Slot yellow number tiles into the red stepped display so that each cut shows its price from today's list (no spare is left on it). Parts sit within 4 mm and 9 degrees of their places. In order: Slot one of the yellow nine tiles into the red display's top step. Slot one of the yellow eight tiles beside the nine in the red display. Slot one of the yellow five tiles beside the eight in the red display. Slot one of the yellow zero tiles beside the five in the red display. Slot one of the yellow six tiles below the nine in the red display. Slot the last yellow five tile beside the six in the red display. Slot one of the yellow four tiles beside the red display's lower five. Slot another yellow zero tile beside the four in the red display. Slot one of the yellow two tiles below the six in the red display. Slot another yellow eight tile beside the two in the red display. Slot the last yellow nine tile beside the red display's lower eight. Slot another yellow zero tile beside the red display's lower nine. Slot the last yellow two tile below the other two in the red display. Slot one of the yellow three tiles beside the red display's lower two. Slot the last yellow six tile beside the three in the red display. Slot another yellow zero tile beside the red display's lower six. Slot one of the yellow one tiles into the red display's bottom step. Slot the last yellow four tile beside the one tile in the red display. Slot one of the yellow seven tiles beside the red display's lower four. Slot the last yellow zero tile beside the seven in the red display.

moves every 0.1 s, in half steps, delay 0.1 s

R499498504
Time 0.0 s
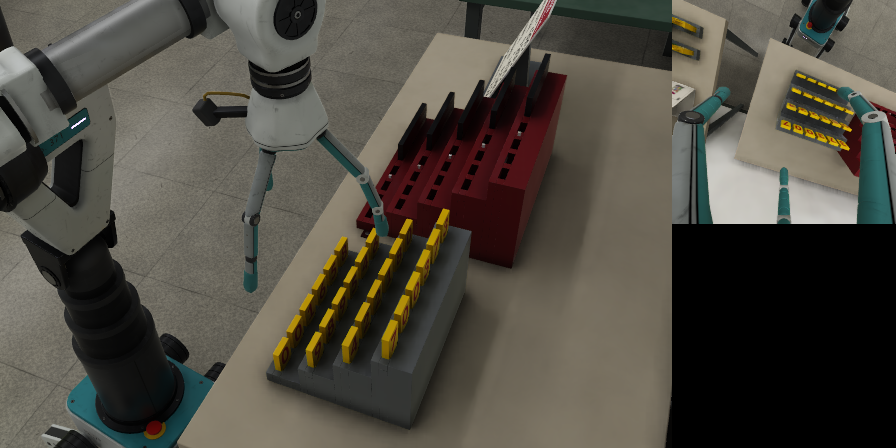C544 R482649400500600500553500585175t500404700i583548700m417548700e401593362

B500502500
B499509500
B497518500
B495528500
B494537500
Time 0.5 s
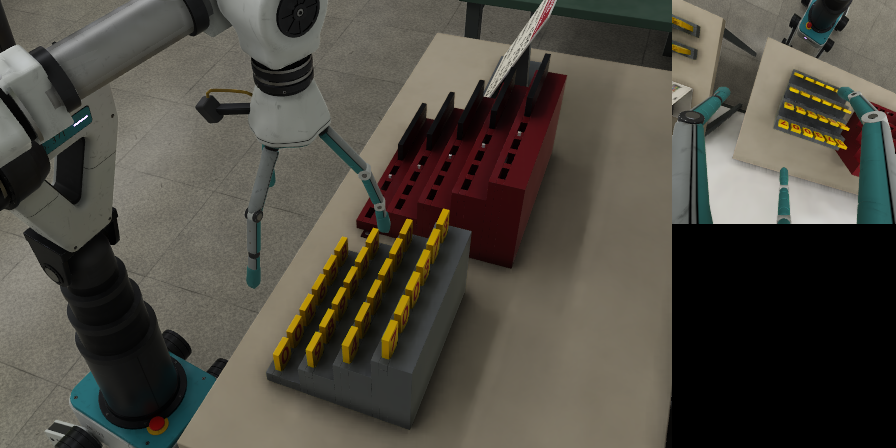C544 R484649404500600501553499585175t500404700i583548700m417548700e403593365

B493545500
R503498507 B491551500
B490556500
B490561500
B489565501
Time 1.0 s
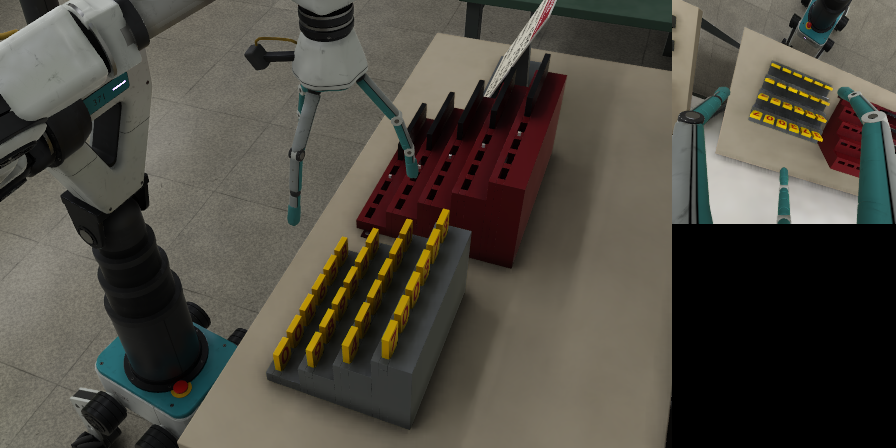C544 R494649429500600500553500585175t500404700i583548700m417548700e413593389

B488569501
B488571500
B489572500
B488571500
B488569500
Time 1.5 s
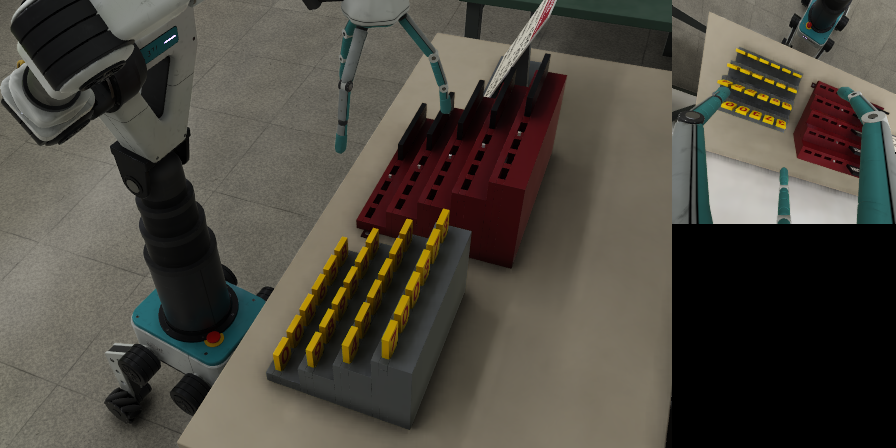C544 R509649464500600500553500585175t500404700i583548700m417548700e427593422

B489566500
B490561501
B491556501
B492550500
B493544500
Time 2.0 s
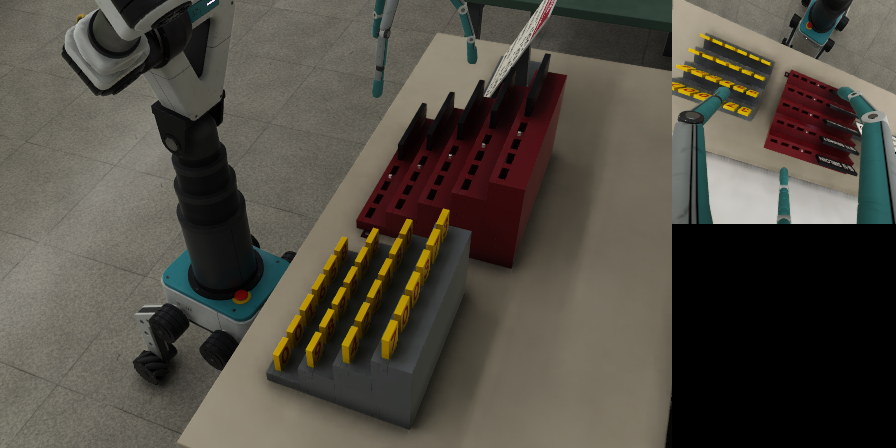C544 R522649494500600500553500585175t500404700i583548700m417548700e439593452

B494536500
B495527500
B497518500
B499508500
hold
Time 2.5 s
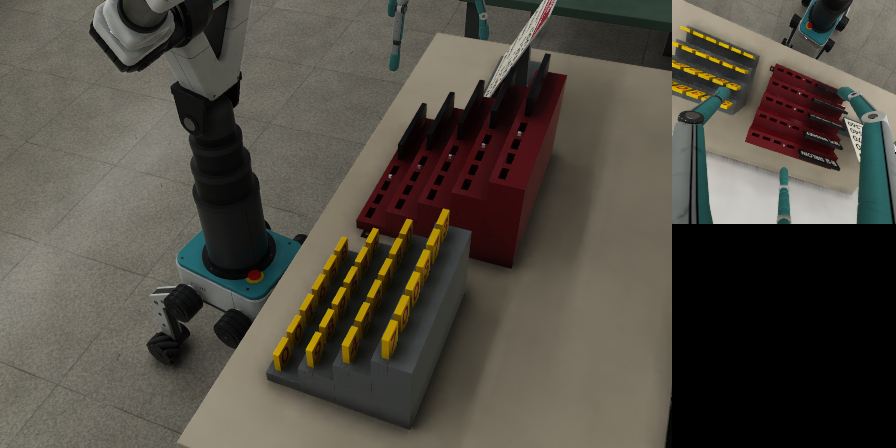C544 R528649509500600500553500585175t500404700i583548700m417548700e445593469

hold
hold
hold
hold
R501498506500502500500t500501500i499500500m501500500 B500500500
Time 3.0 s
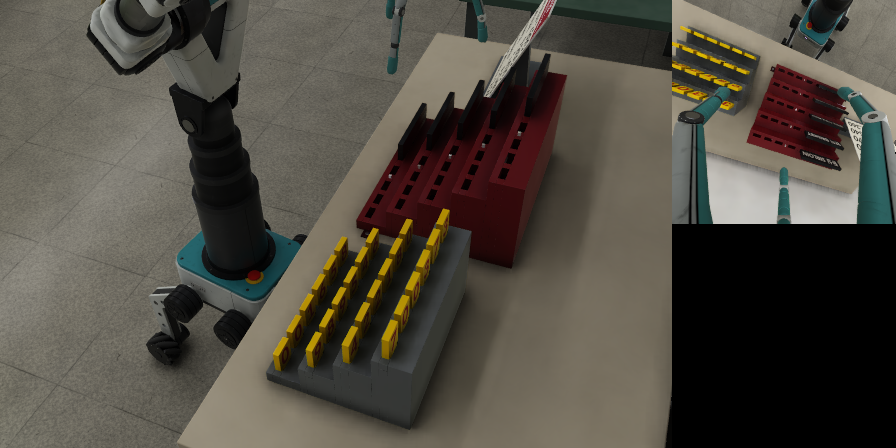C544 R527649507500600501553500585175t500404700i583548700m417548700e445593469

R498498502500504500500t500507500i494497500m506497500
R495500493500508500500t500512500i490494500m510494500
R489500484500510500500t500511500i491494500m509494500
R485502476500514500500t500511500i491494500m509494500
R482502471500516500500t500511500i491495500m509495500
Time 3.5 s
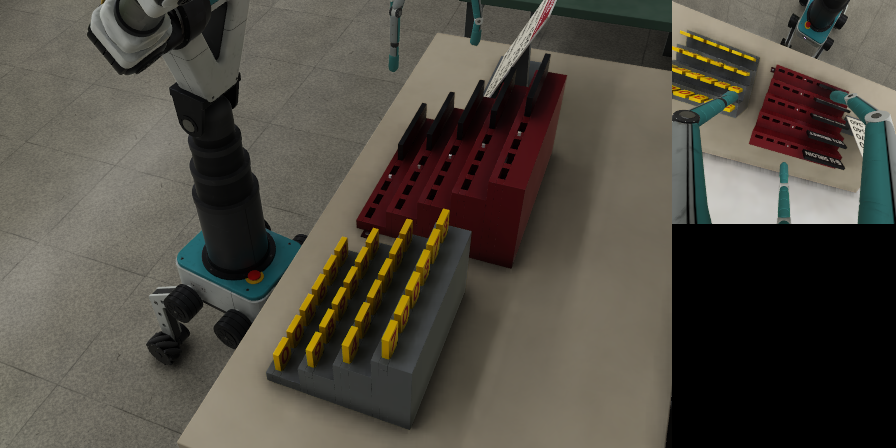C544 R526650506500600501556500583152t500417700i572541700m428541700e445594468

R479504463498520500500t500511500i491495500m509495500
R478506459498522500500t500511500i490495500m510495500
R475508454498524500500t500511500i490495500m510495500e465504476
R472510450500526500500t500511500i490495500m510495500e460506473
R471514444500526500500t500511500i490494500m509494500e458510469
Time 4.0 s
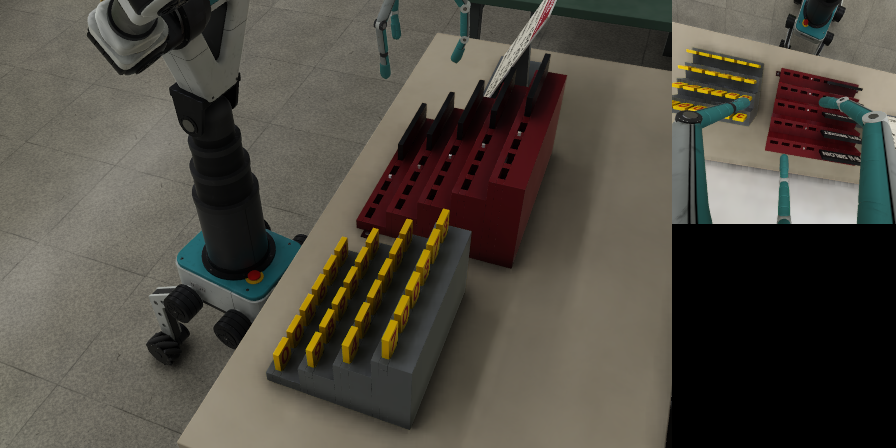C544 R522651498500600500567500574115t500437700i556533700m444533700e439594464

R469516443500526500500t500511500i490494500m510494500e457514467
R468520439500526500500t500511500i490494500m510494500e457518465
R466522435500526500500t500512500i490494500m510494500e455518466
R465526433498526500500t500512500i490494500m510494500
R463530434498524500500t500512500i490494500m510494500
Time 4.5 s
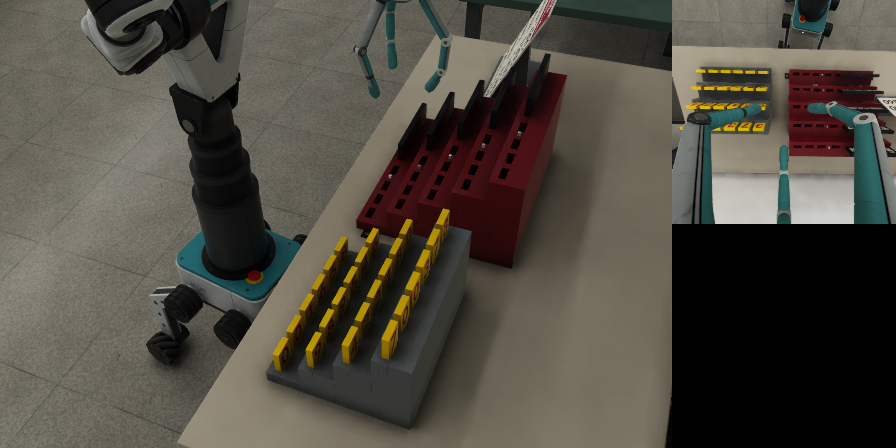C544 R516655485500600501580500560077t500456700i539523700m460523700e430597458

R463534434498524500500t500512500i489494500m511494500
R465538431500526500500t500511500i489494500m511494500
R465540431500526500500t500506500i495497500m505497500e453530468
R465544433500526500500t500503500i495497500m505497500
R466546435500524500500t500505499i495496499m506497499
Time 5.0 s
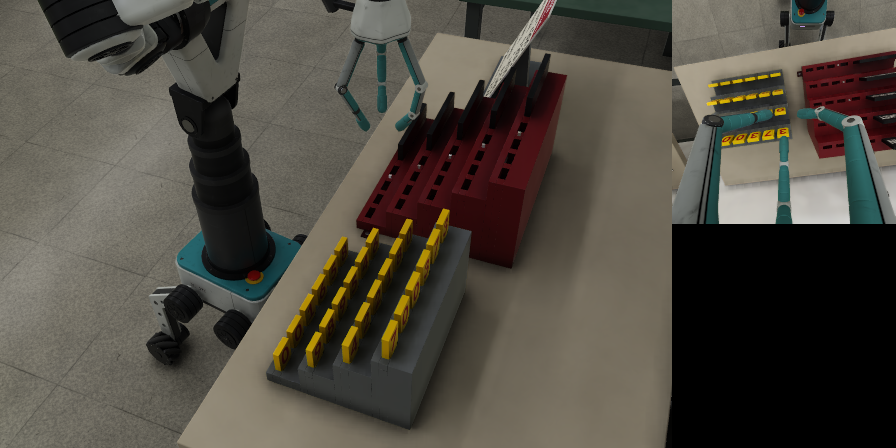C544 R509663470500600500589500545045t500473700i525515700m474515700e421602451

R464550438498524500500t500501500i498498500m502499500
R466552437498526500500
R468556439498526500500t500498500i501501500m499500500e461534475
R471556442500526500500
R472560446500526500500
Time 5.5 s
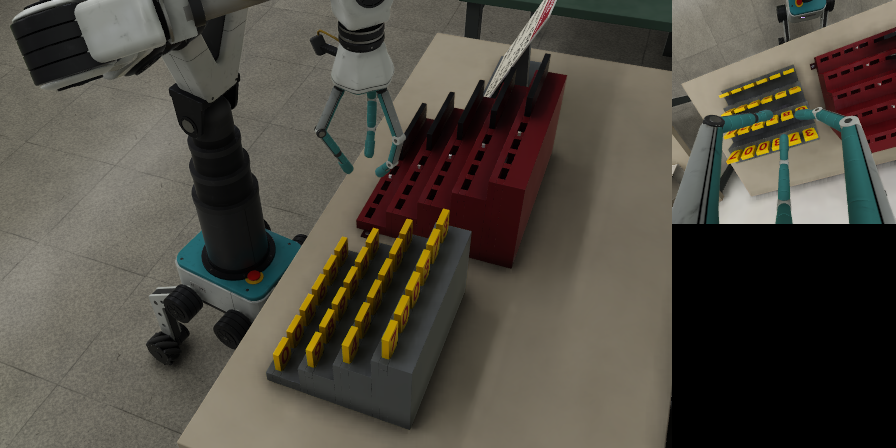C544 R502673457500600500596500529039t500474700i523513700m477513700e412608445

R472560450500524500500
R473562452498526500500
R475560456498524500500
R476560460498526500500e475534484
R479560465500526500500e477528488
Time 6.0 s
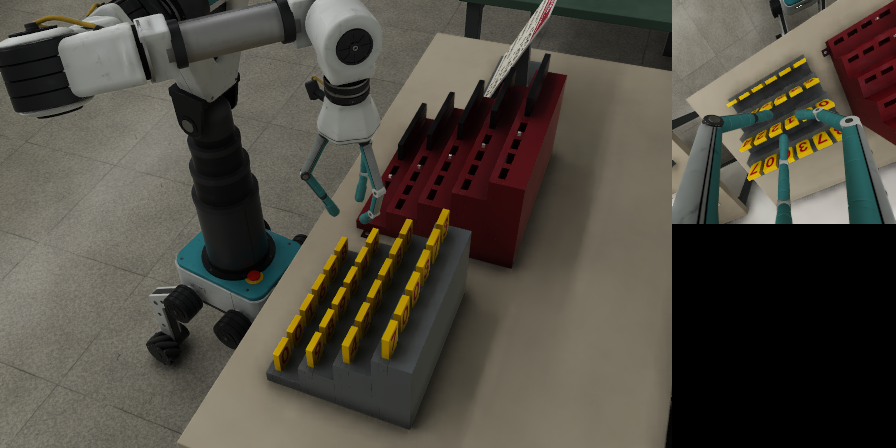C544 R497686447500600500599500512039t500474699i523513699m477513699e406615441

R482558467500526500500
R484556470500524500500
R485554474500524500500
R488554480500526500500
R489552484498526500500
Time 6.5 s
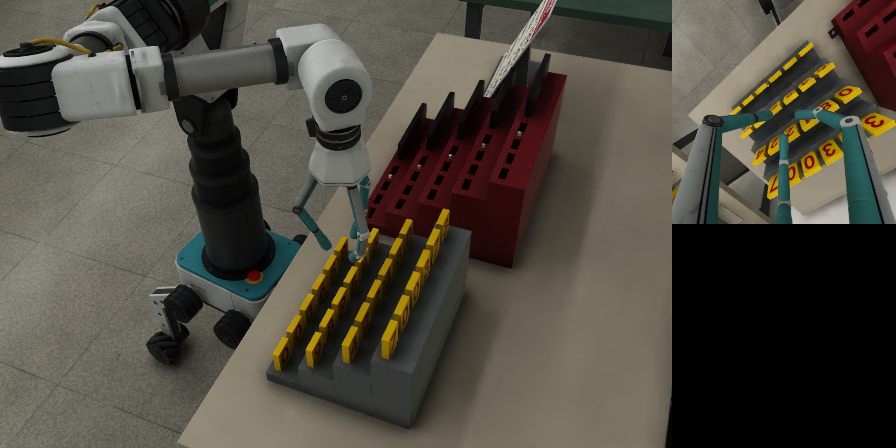C544 R494698440500600500600500494039t500474699i523513699m477513699e402621439

R491548485498526500500
R492544489498524500500
R494540491500526500500e493514495
R495536493500526498500e495510497
R495534497500524498500e495510497
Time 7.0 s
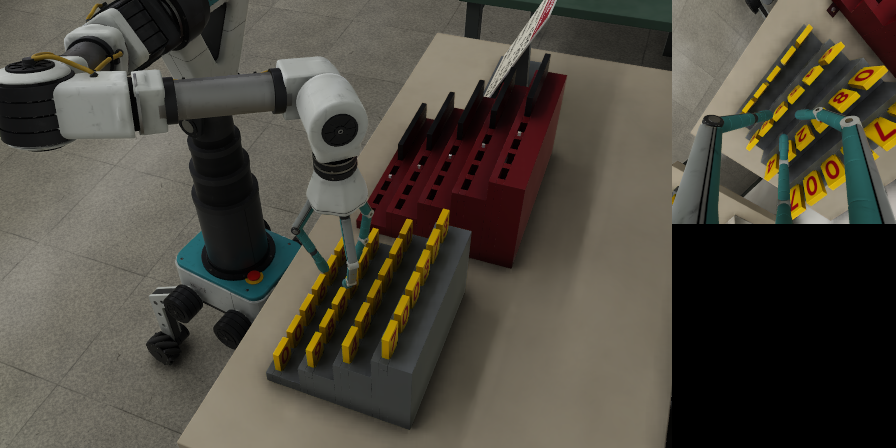C544 R492708437499600500597501476039t500474699i523513699m477513699e401625437

R496532499500520500500e501514496
R498526498500518500500e497518494
R498522500500514500500e499520494
R498518500500512500500e499528492
R498514502498508500500e499528492
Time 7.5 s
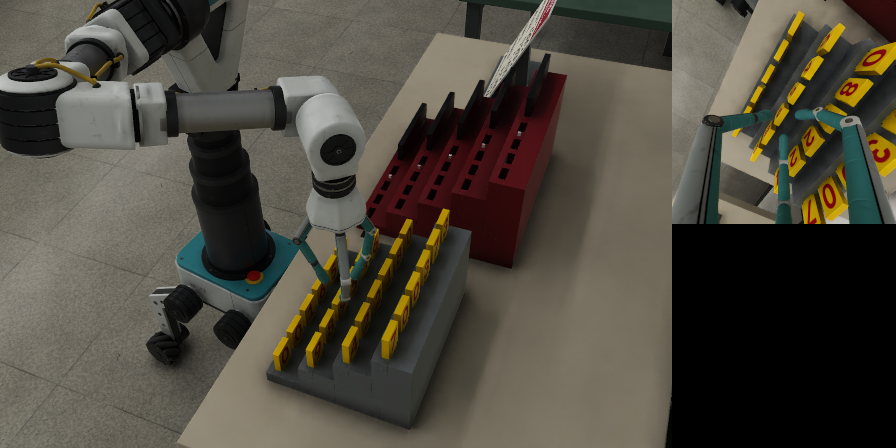C544 R491714436500600500593500464039t500474699i523513699m477513699e401627437

R498510502e499522494
Re500508498
hold
hold
R501498504
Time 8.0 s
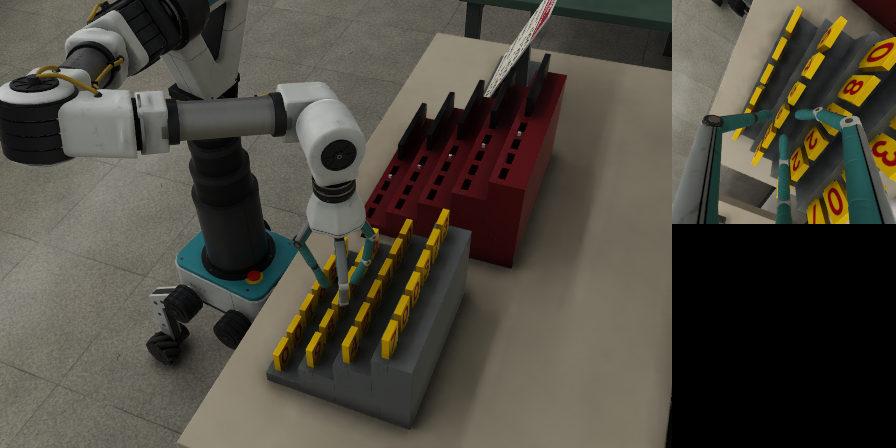C544 R491716436499600500592500461039t500474699i523513699m477513699e400630436

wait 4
R499494504
hold
hold
R499496504
hold
hold
R500514500
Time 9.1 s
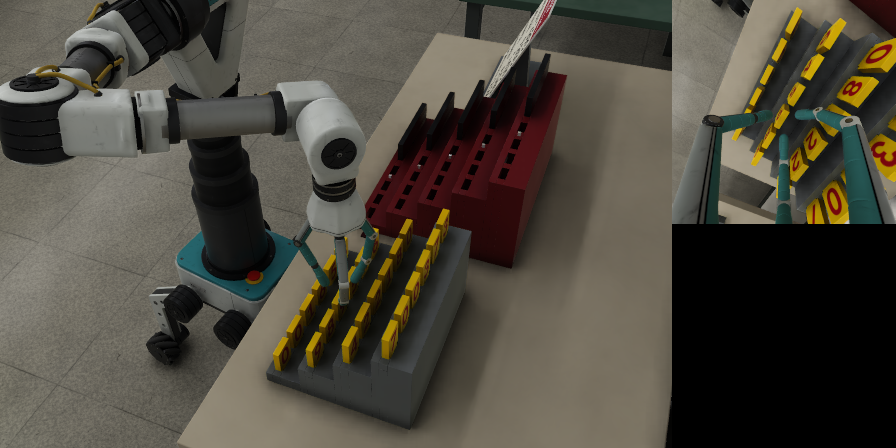C544 R491716436500600500592500461039t500474699i523513699m477513699e400630436

R500530498502502498500
R498544498
R498544500
R498532502500500500500
hold
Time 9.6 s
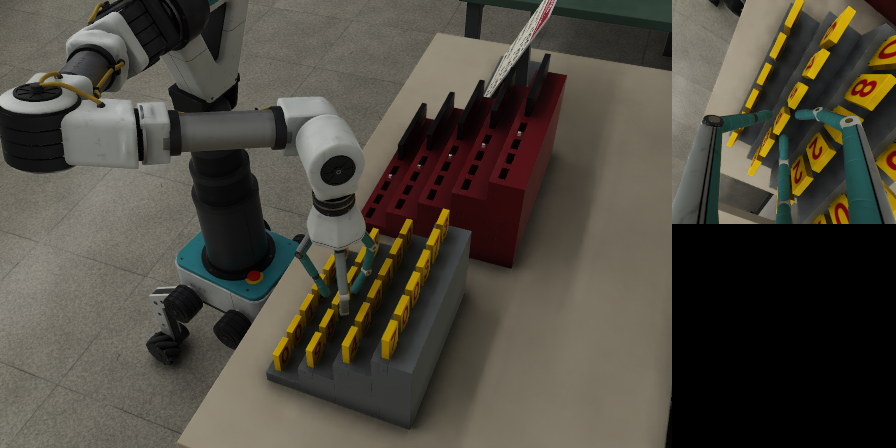C544 R491723435500600500592500460039t500474699i523513699m477513699e400632435

hold
hold
hold
Rt500504501i496497501m505498501
Rt500503502
Rt500503501i495497500m505497500
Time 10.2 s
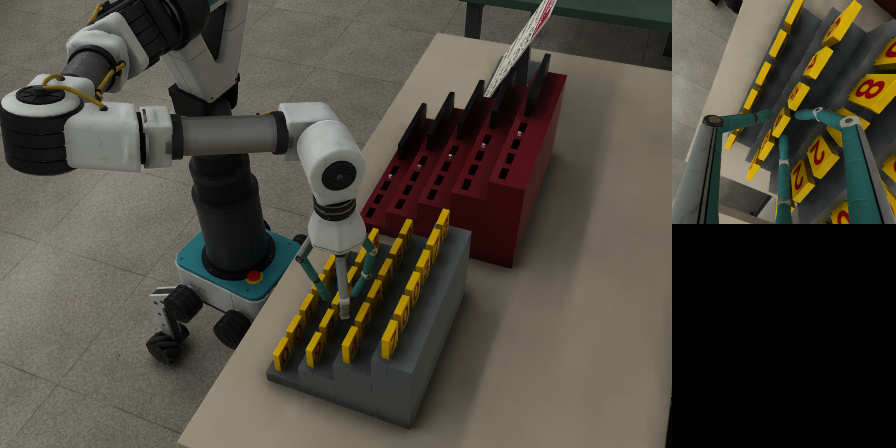C544 R491724435500600500592500461037t500475700i522512700m478512700e401633435

Rt500505500i494497499m506496499
Rt500506499
Rt500506500
Rt500506500
Rt500506499
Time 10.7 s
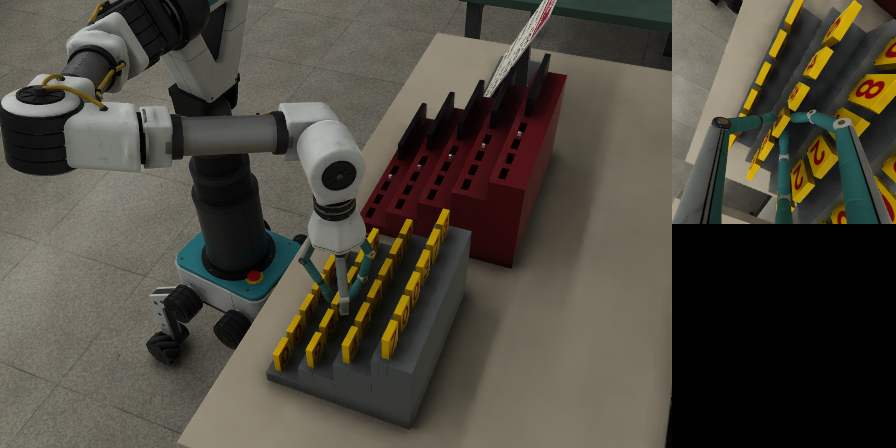C544 R491724435500600500592500461020t500483700i514508699m487508699e401633435

Rt500507499
Rt500508498i499499500
Rt500508498i498498500
Rt500509498i497496500m499497500
Ri497494500m499495500
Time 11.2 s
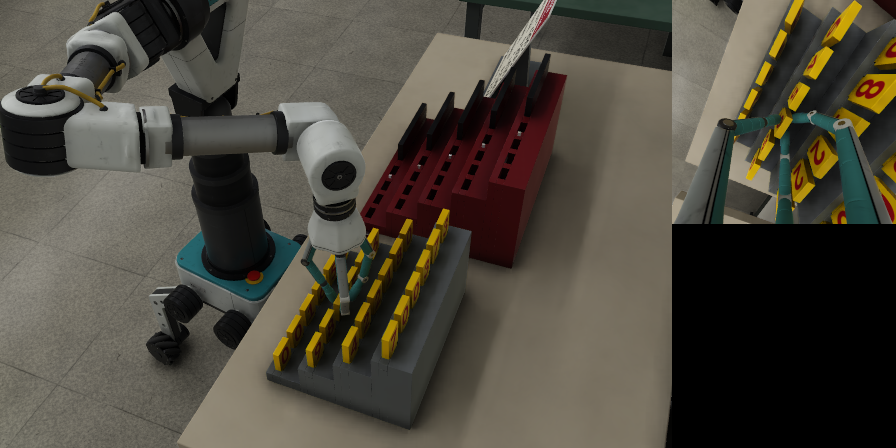C544 R491724435500600500592500461017t500489700i514510700m487510700e401633435

Rt500509497i497492499m500493500
R498490502i497490498m501492499
R498480502
R498458502
R499434504
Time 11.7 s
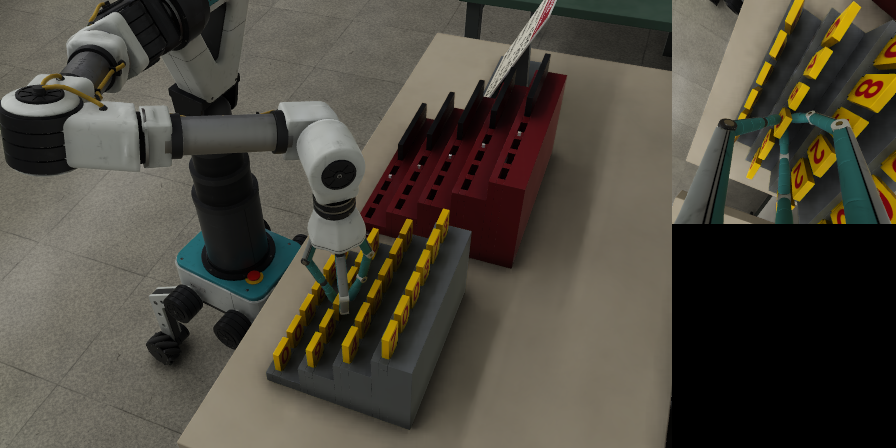C544 R491723435500600500592500460015t500489701i513508701m486508700e401633435

R503406506e496466509
R506380509
R520372523
R543378543
R568404569
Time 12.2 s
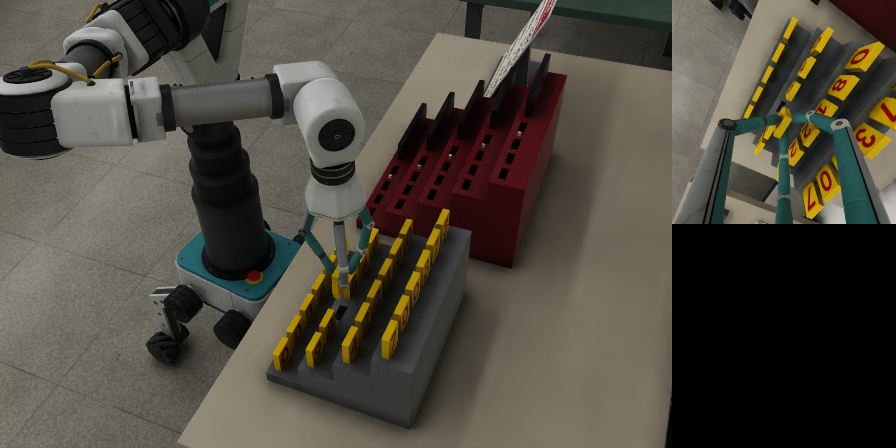C544 R492706436501600500592500460015t500489701i513508701m486508700e400626437

R589434587e590446526
R602456599e605450531
R607468604e611456536
R609474606e618466541
R609476606e614472546
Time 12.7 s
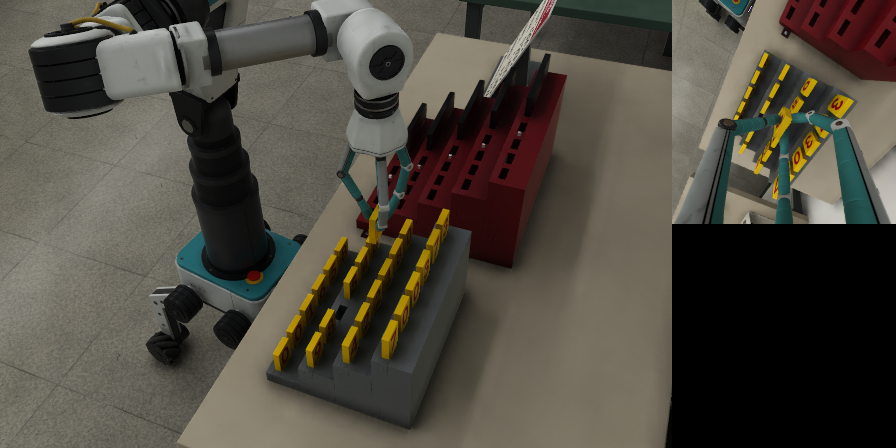C544 R509692452500600500592500460015t500489701i513508701m486508700e418615443

R609476606e615478552
R609474606e613480558
R607476606e614486564
R609476606e611490571
R608476608e610494577
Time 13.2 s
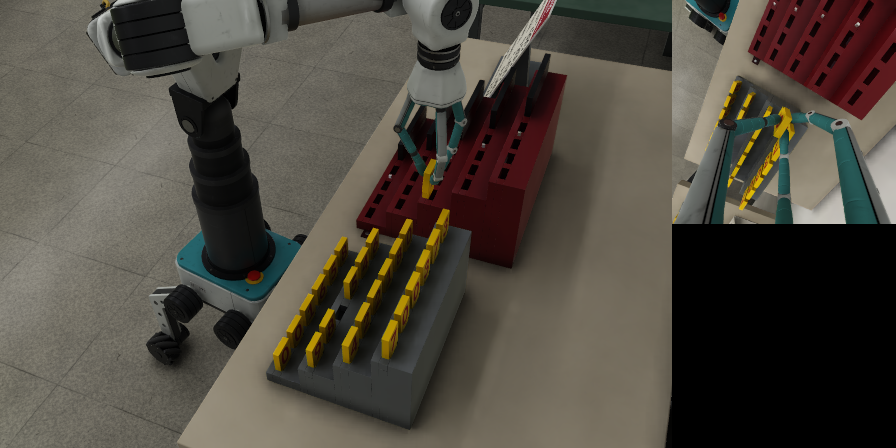C544 R531687472499600500592500460015t500489701i513508701m486508700e442610454

R609474606e607500584
R607474606e609506592
R607476606e606512600
R607476606e604518609
R607478606e606524623
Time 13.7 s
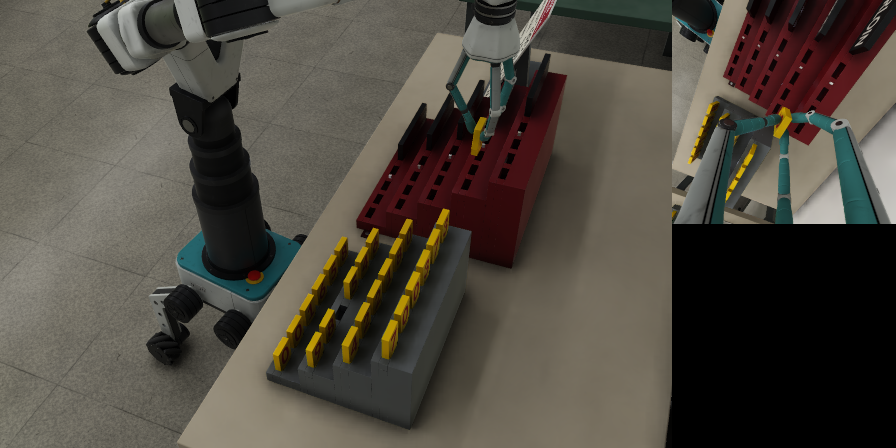C544 R553683493499600500592501460015t500489701i513508701m486508700e464609472

R602486599e596532624
R588504589e585540616
R565522567
R538536540
R517532517
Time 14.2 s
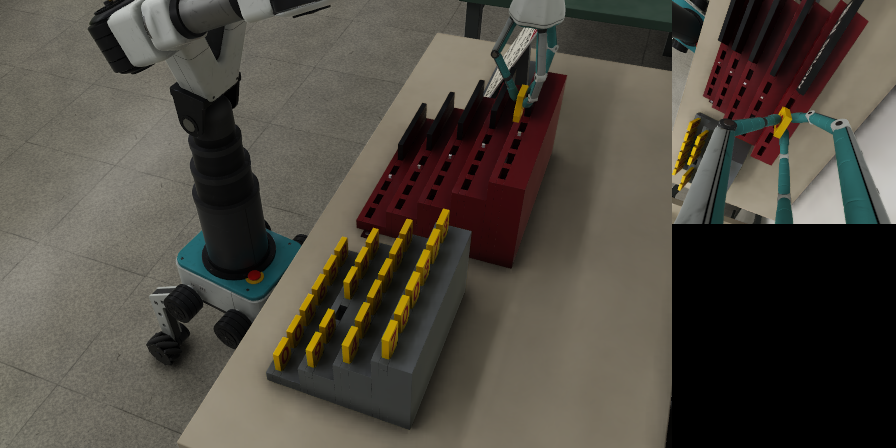C544 R573682512499600500592501460015t500489701i513508701m486508700e482615495

R503522506
hold
hold
hold
hold
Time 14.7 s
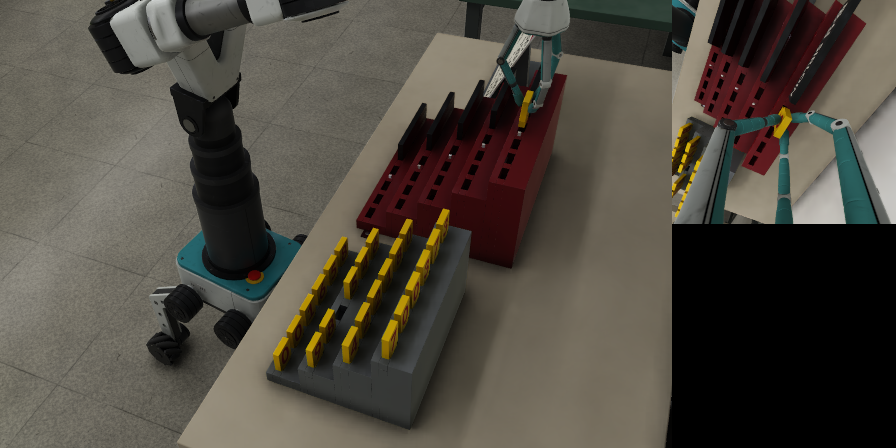C544 R575686514500600500592500461015t500489701i513508701m486508700e484618496

R498502502500500498500
R498508502
R498514502498500498500
R498518502
R499520504
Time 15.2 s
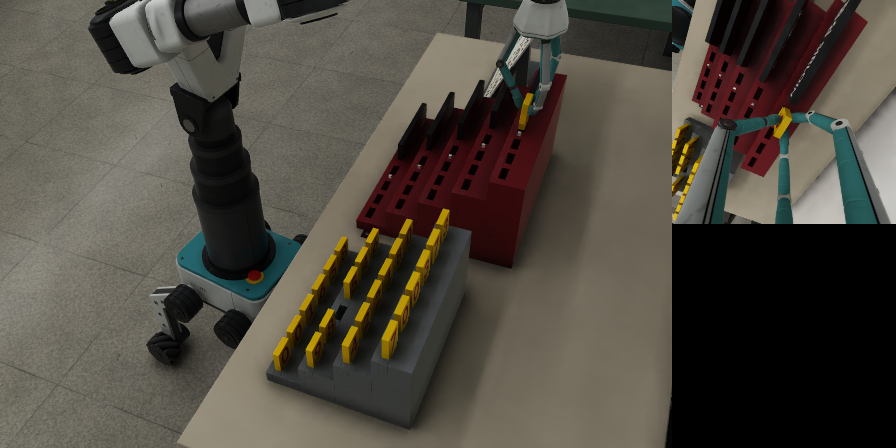C544 R575688514501600500592499460015t500489701i513508701m486508700e484618495

R499520504
R498518502
R498516502
hold
hold
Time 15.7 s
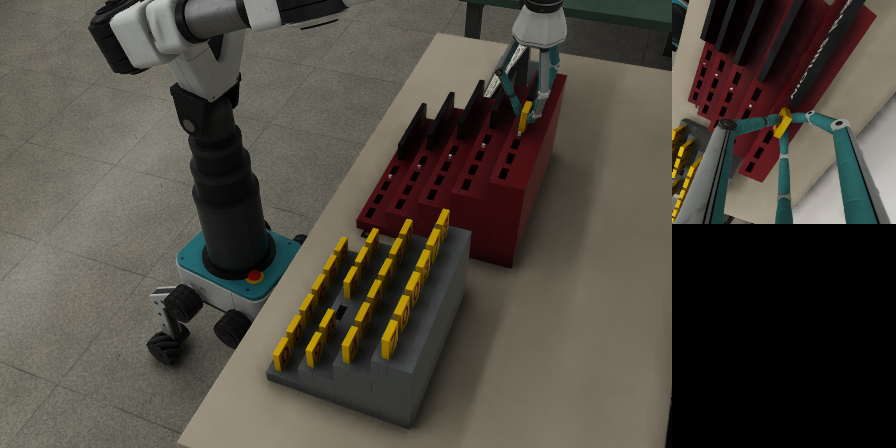C544 R575692514501600499592499461015t500489701i513508701m486508700e484619494

hold
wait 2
R499502504t500502500i500500499m500500499
Rt500500501i500500501m500500501
R499498504t500499500i501500500m499500500
R498492502t500499499i502500500m498500500
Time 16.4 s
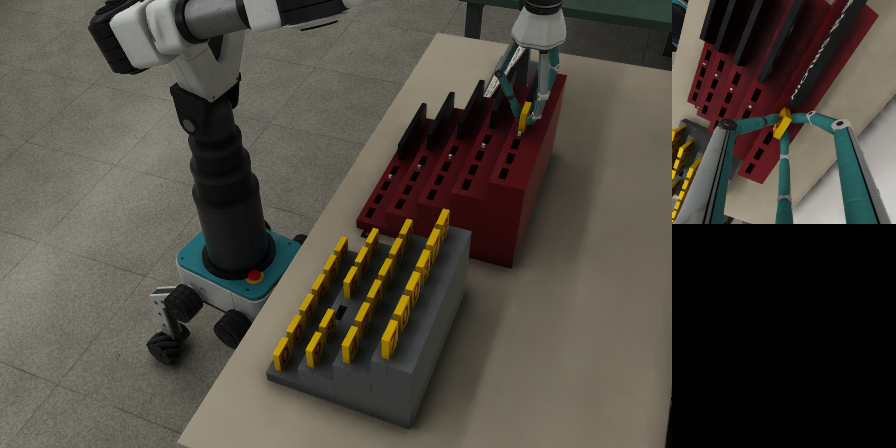C544 R575693514501600499592499461018t500487702i513509701m486509700e484620494

R498474502t500498499i503501500m498501500
R496454501t500498500i503501500m497501500e496484513
R486432490t500491499i506503499m493503499e489470506
R471424477t500488499i509505499m490505499
R445440447i505503499m494503499
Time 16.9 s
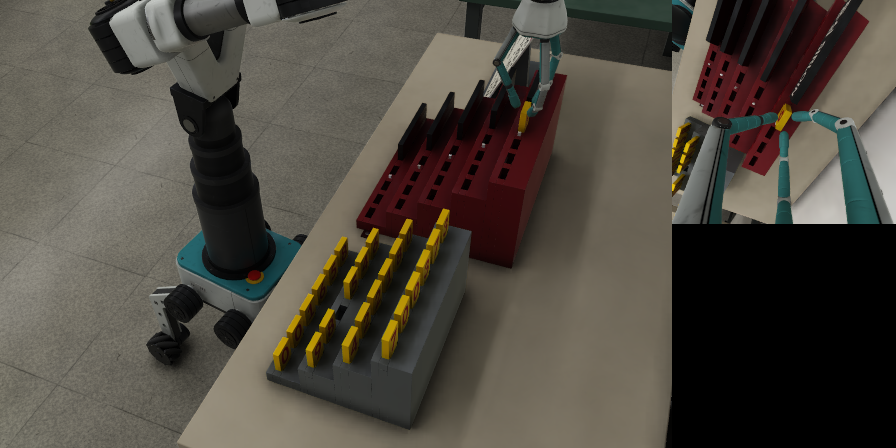C544 R574686513501600499592499461031t500479700i519511700m480511700e483617495

R420472421m499501500
R404502402e415476384
R397522395t500501500e407484383
R393528398e404494388
R394532400e403502396
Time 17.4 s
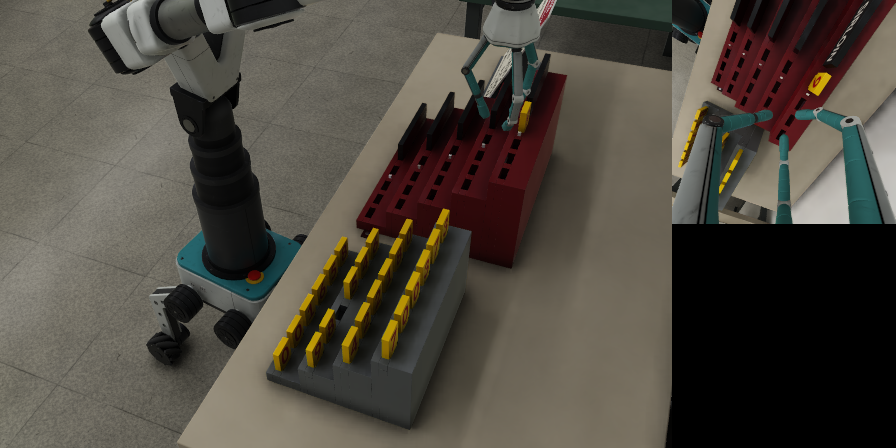C544 R558682496501600499592498461040t500474700i523514699m477514699e469610477

R396532399500500502500e403508404
R395534397e402512412
R397534397e401518419
R395532397500500502500e398522423
R395532397e397526430
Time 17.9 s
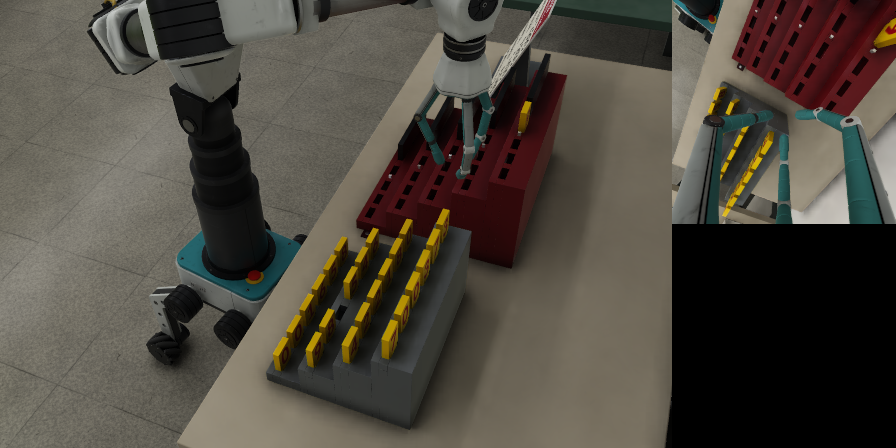C544 R538689475501600500592499461040t500474700i523514699m477514699e449610458

R398534399e397530436
R404554408e406536444
R416572418
R438586440
R460588463
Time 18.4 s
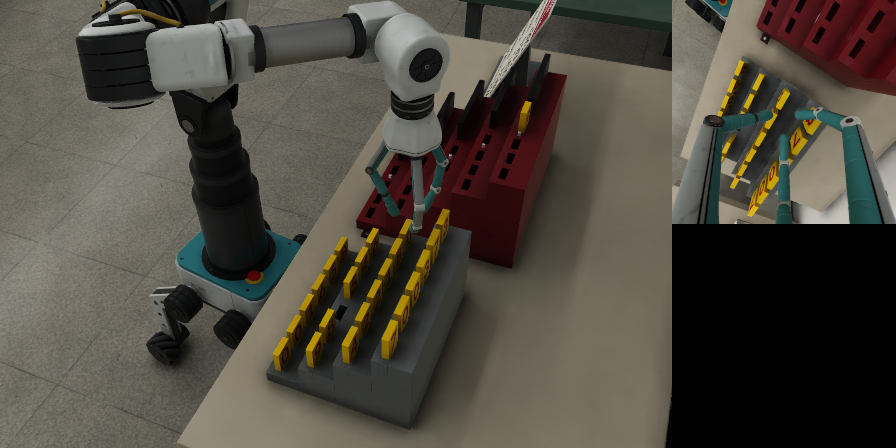C544 R518700455501600500592499461040t500474700i523514699m477514699e428616445

R481576483
R491558496
R496534501
hold
hold
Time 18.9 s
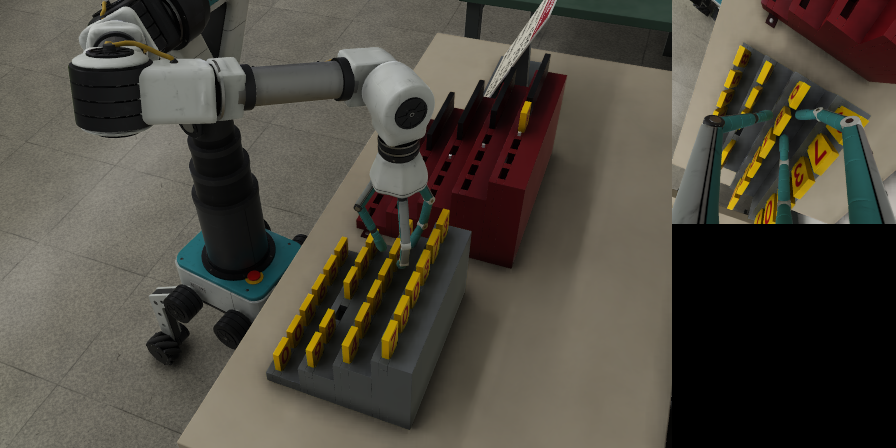C544 R515713451500600500592500461040t500474700i523514699m477514699e424623441

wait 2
Rt500503502i496497501m504497501
hold
Rt500504500i495497500m505497500
Rt500507499i494497499m506497499
Rt500507499i495497499m505497499
